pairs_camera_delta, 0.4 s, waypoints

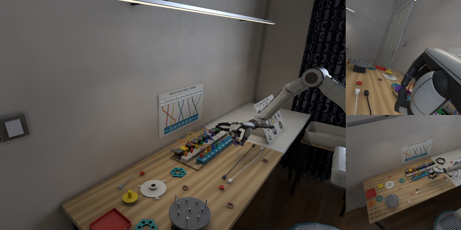R 374 169 1254, -51 81 -28, -70 -58 -42, 0, tips 25 51 155, 26 79 157, 9 64 89, -15 61 80, -31 59 73. Base. Camera 717, 1 -94 -35

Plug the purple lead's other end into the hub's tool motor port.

position x=-25 y=-14 z=+12 rotation rx=+8.2 ry=+17.7 rz=+18.0 grip=+1 thumb thumb_x=+2 thumb_y=+15 thumb_z=-8 index index_x=+2 index_y=-12 index_z=-7 middle middle_x=+0 middle_y=+0 middle_z=+0 ring ring_x=+1 ring_y=+0 ring_z=+0 little little_x=+1 little_y=+0 little_z=+0 | base forward=+0 left=+0 turn_left=+0.0
